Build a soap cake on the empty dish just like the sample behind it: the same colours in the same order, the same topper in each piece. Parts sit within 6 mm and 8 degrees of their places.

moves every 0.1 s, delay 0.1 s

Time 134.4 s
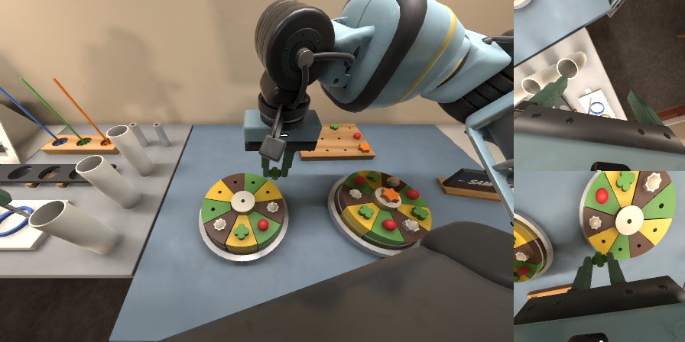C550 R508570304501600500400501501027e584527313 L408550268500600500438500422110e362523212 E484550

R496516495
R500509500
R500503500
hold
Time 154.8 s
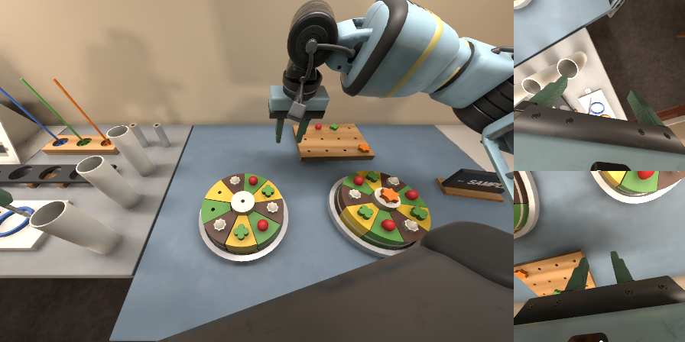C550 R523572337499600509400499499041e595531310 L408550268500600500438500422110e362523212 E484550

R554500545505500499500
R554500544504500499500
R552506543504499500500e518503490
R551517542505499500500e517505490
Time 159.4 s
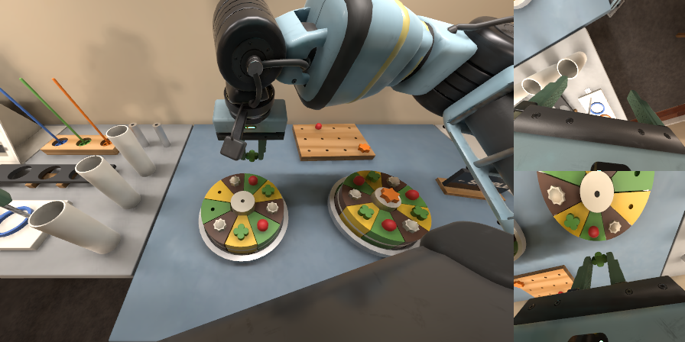C550 R495567314501598521400501500027e572524314 L408550268500600500438500422110e362523212 E484550

R461500468499500501500
R474501478
R487507489
R496513496
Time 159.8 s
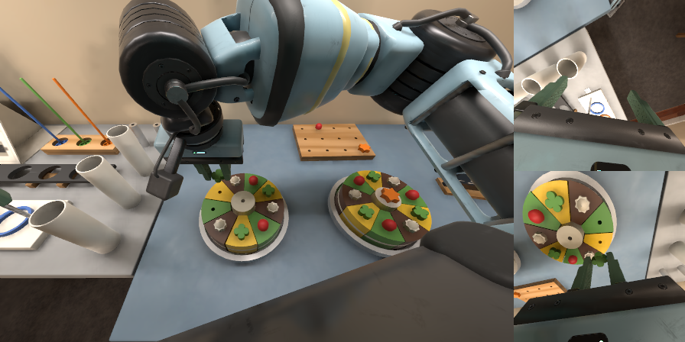C550 R480568303500598521400500500027e554523314 L408550268500600500438500422110e362523212 E484550

R499516499
R500515500
R500510500
hold
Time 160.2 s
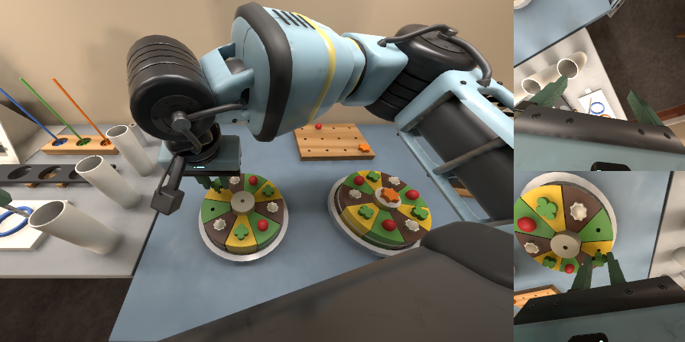C550 R480574302500598521400500500027e552526314 L408550268500600500438500422110e362523212 E484550

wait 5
R500501500
R500504500
R500506500
R500506500
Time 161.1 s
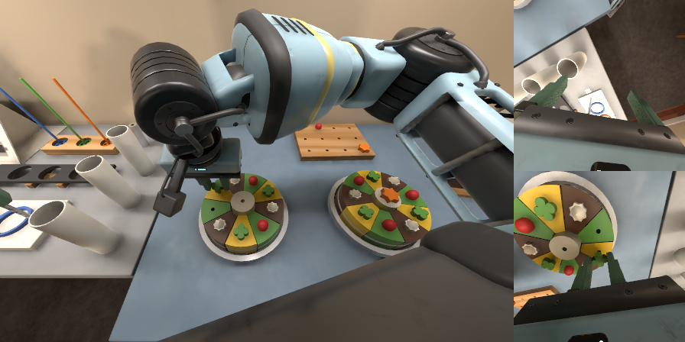C550 R480575302500598521400500500027e552527314 L408550268500600500438500422110e362523212 E484550

R500506500
R500506500
R500506500e501499500
R500506500
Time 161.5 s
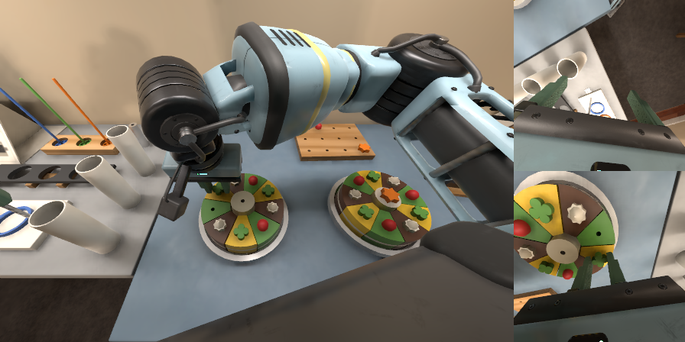C550 R480578302500598521400500500027e552528314 L408550268500600500438500422110e362523212 E484550

R500504500
hold
R500501500
hold
hold
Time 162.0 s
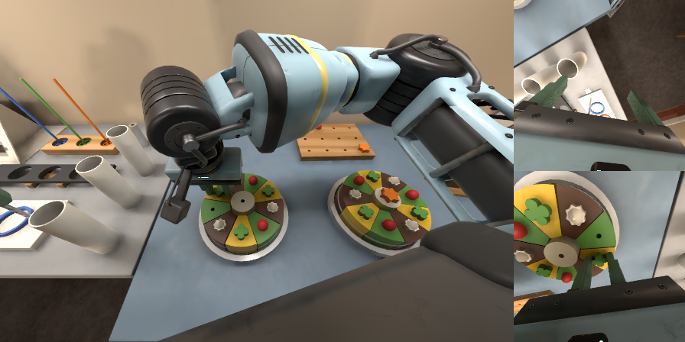C550 R479579302500598521400500500027e552528314 L408550268500600500438500422110e362523212 E484550

R500501500500500500510
R500501500500500500508
hold
hold
R500495500
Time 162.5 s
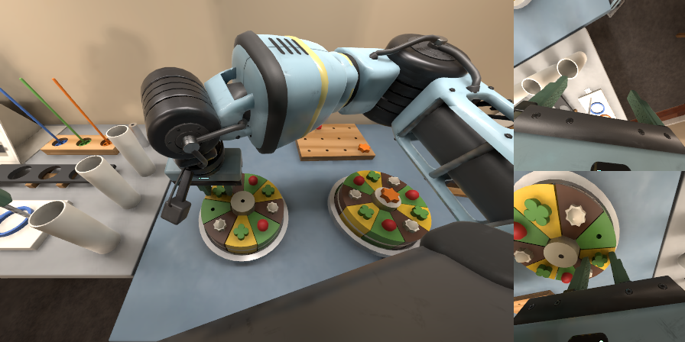C550 R480580302500598521400500500035e552528314 L408550268500600500438500422110e362523212 E484550

R500484500
R500478500
R501482500
R506490506500501500500
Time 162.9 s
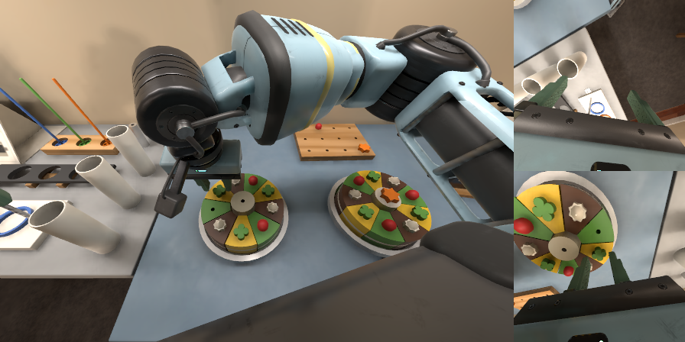C550 R480574302500598521400500500035e553525314 L408550268500600500438500422110e362523212 E484550

R516495517499502500500
R528499528497503500500
R540500539496504500500
R547500546496504500500
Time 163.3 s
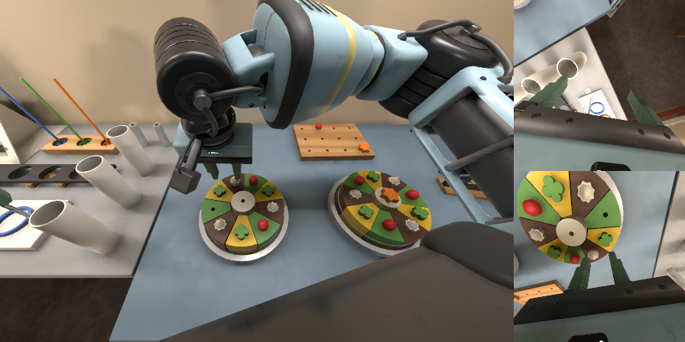C550 R486571309500598519400500503035e561525315 L408550268500600500438500422110e362523212 E484550

R550500549497504500500
R550501549497505500500e547505493
R549500548496505500500
R550500549496505500500
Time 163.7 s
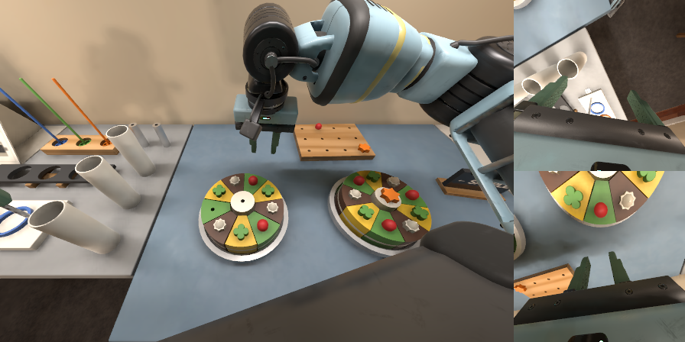C550 R507571328501599513400500509035e582529313 L408550268500600500438500422110e362523212 E484550

R550500549496504500500
R550501549497504500500
R550501548497505500500
R549507548497505500500
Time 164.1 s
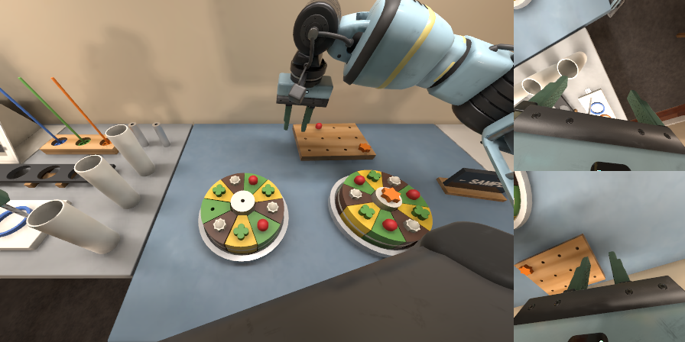C550 R528571349501600507401500516035e594531310 L408549268500600500438500422110e362523212 E484550

R547518546497504500500e504505499
R541524540497504500500
R530520529498503500500
R517514516
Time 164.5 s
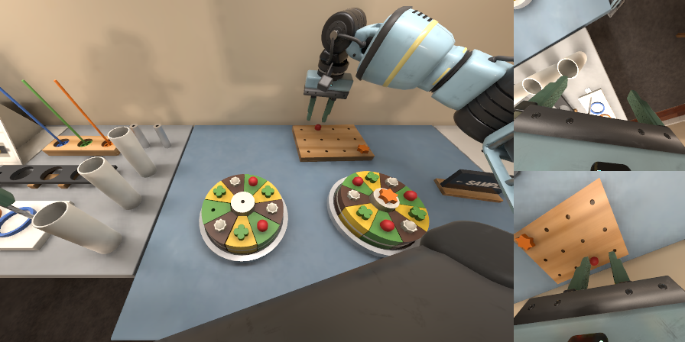C550 R548578368500600501403500522035e596535309 L408551268500600500438500422110e362523212 E484550

R506504507
hold
hold
hold
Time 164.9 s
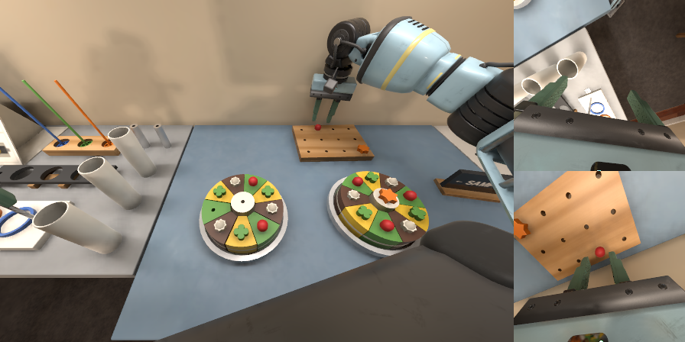C550 R553582372500600500403500523035e596537310 L408551268500600500438500422110e362523212 E484550

R499501500
hold
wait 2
R499506500
R499511499
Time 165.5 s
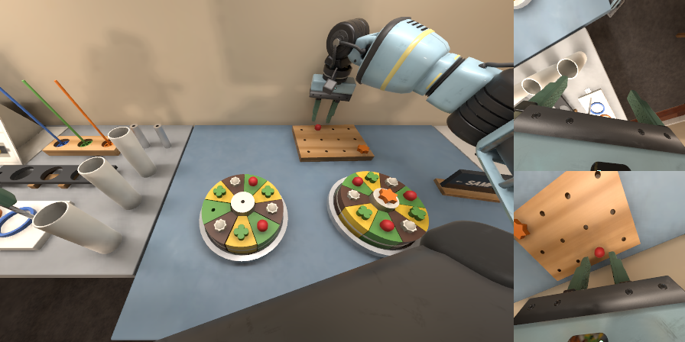C550 R552582372500600500403500523035e596537310 L408551268500600500438500422110e362523212 E484550

R500515500
R500514500
R500513500
R500510500500500500481
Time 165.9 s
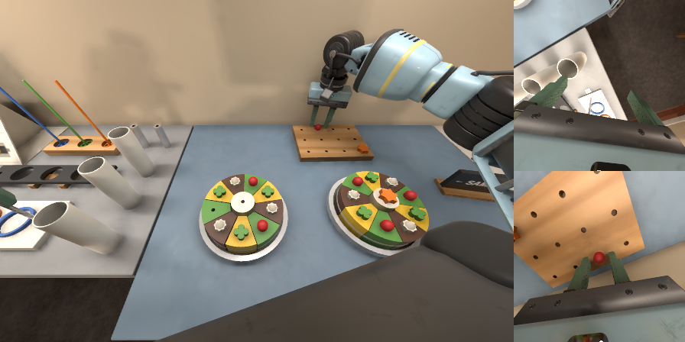C550 R552588372500600500403500523035e596539310 L408551268500600500438500422110e362523212 E484550

R500506500
hold
R500501500
hold
R501501500500500500495
hold
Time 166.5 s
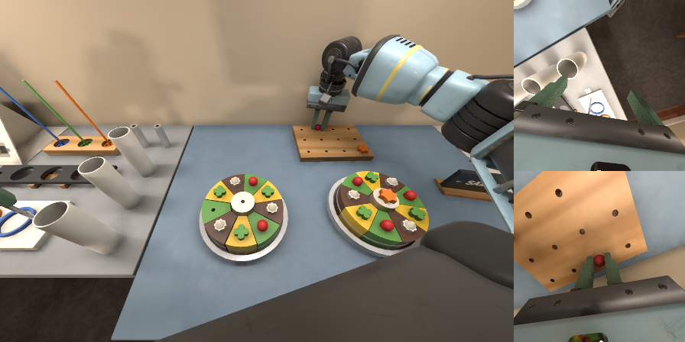C550 R552590372500600500403500523020e596541310 L408551268500600500438500422110e362523212 E484550

hold
R500501500
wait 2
R500490500
R498478498
R490462491
R481454481
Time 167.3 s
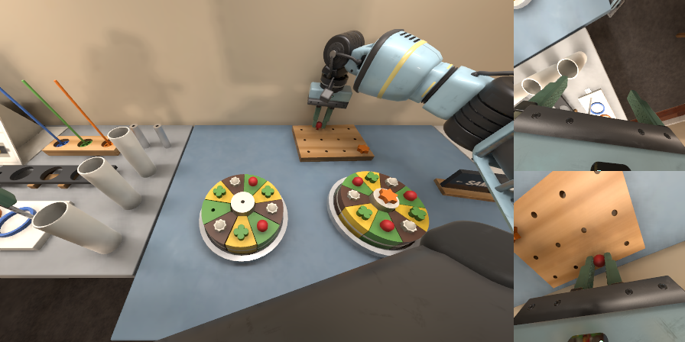C550 R552586372500600500403500523020e596539310 L408551268500600500438500422110e362523212 E484550

R470460468
R462476458
R457490454e497493501
R455497452499500501500
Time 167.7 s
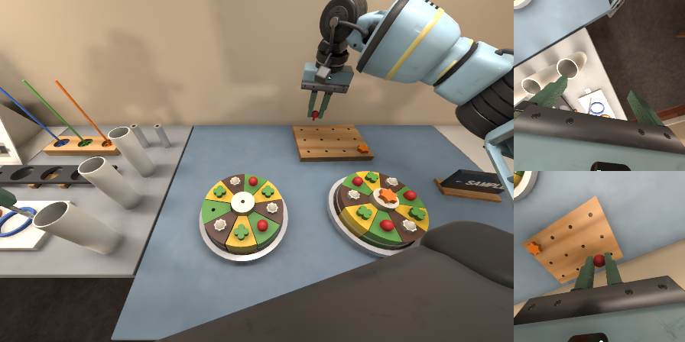C550 R540570360501600501403500523020e596533309 L408551268500600500438500422110e362523212 E484550

R454500451
R455500452
R455500451
R455500451
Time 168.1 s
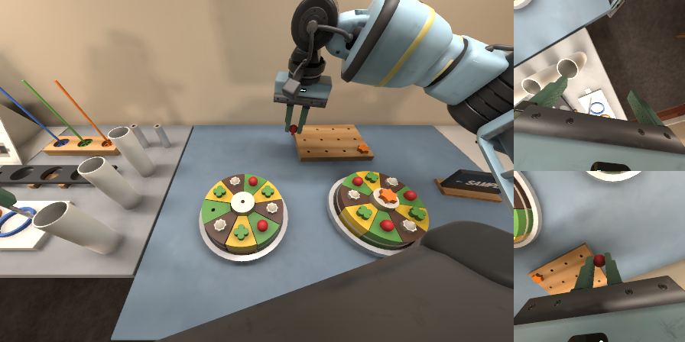C550 R521569339500600501403500523020e591531311 L408551268500600500438500422110e362523212 E484550

R455500451e468494506
R455500452e464492506
R456500452499500501500e459493505
R456501452e457494503
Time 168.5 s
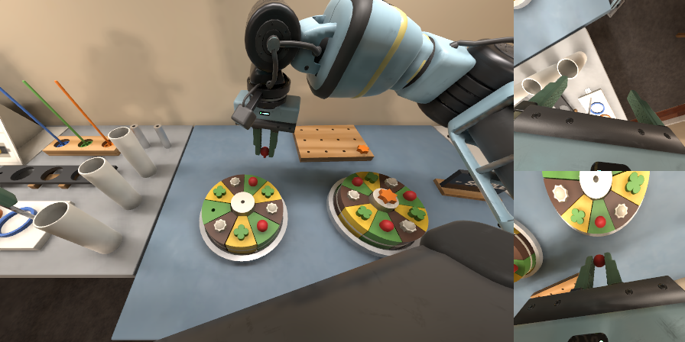C550 R502570319500600501403500523020e577529314 L408551268500600500438500422110e362523212 E484550

R457500452499500500500e454494501
R459501455e454494498
R466505464e463497497
R477512474e472502497
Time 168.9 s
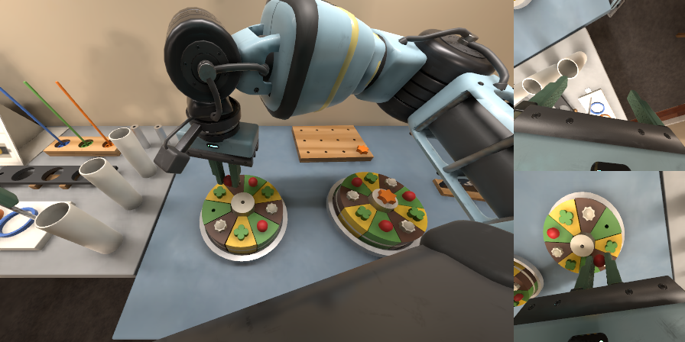C550 R484570299500600500403500523020e558526315 L408551268500600500438500422110e362523212 E484550

R488513486
R496515495
R500510500
hold
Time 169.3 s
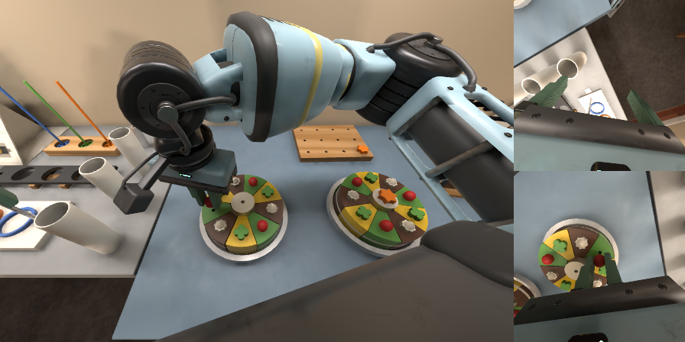C550 R477576292500600500403500523020e550528314 L408551268500600500438500422110e362523212 E484550

R500500501
hold
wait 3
R500501500
R500504500
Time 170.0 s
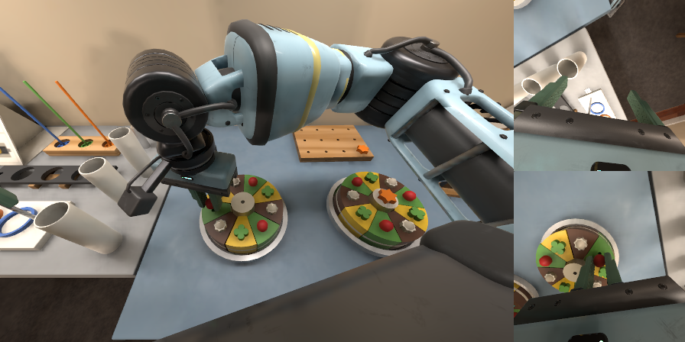C550 R477576292500600500403500523020e550529314 L408551268500600500438500422110e362523212 E484550

R500506500
R500506500
R500506500
R500506500
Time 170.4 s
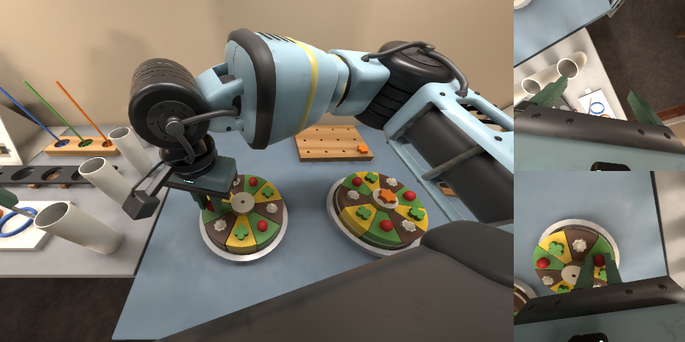C550 R477579292500600500403500523020e550530315 L408551268500600500438500422110e362523212 E484550

R500506500
R500506499
R500505499
hold
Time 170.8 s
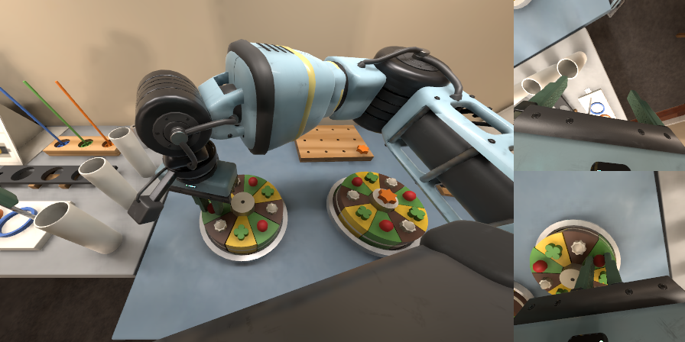C550 R477581292500600500403500523020e550532315 L408551268500600500438500422110e362523212 E484550

hold
R500501500500500500510
R500501500500500500508
hold
hold
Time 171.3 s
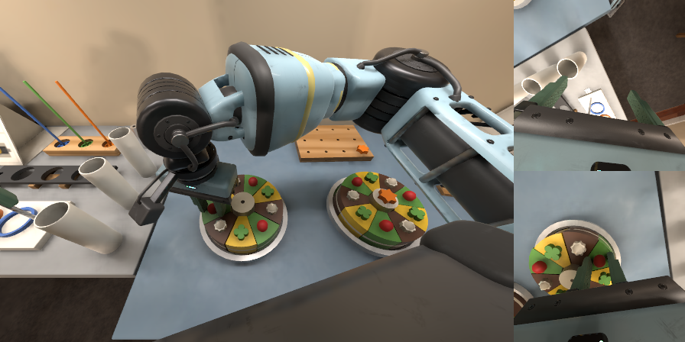C550 R477582292500600500403500523028e550532315 L408551268500600500438500422110e362523212 E484550

R500497500
R500488500
R500481501
R500481500
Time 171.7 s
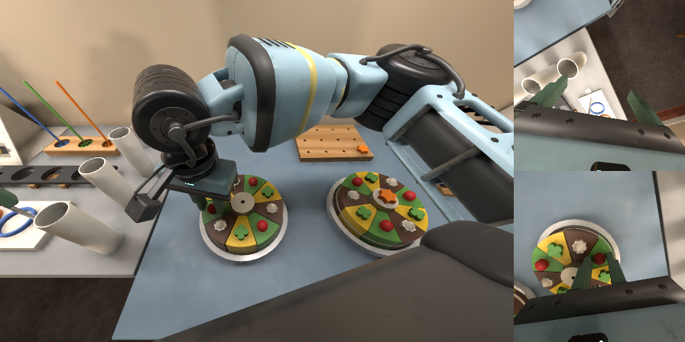C550 R477579292500600500403500523028e550531315 L408551268500600500438500422110e362523212 E484550

R503486501500500500516
R511493506500501500500
R523498513500502500500
R538500521499503500500
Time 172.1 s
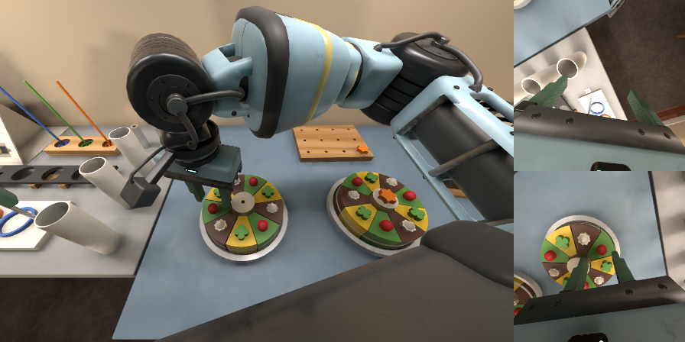C550 R481574294500600500403500524044e552528315 L408551268500600500438500422110e362523212 E484550

R549500526499504500500
R554500528500504500500e560503497
R555500529501504500500e560503493
R555500530500504500500e558505489
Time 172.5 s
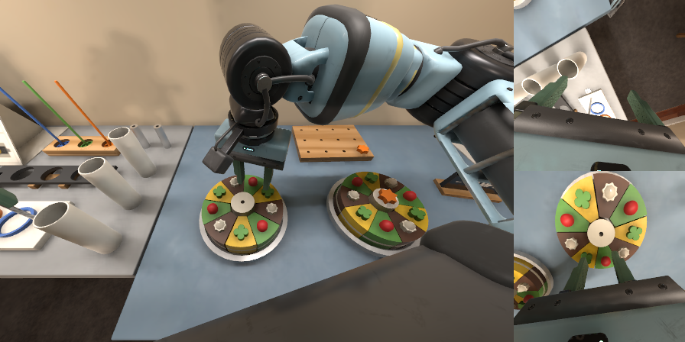C550 R501573304500600500404500530044e573530315 L408551268500600500438500422110e362523212 E484550

R556500531500504500500
R557500530500504499500
R557500530500504499500
R556500530500504499500
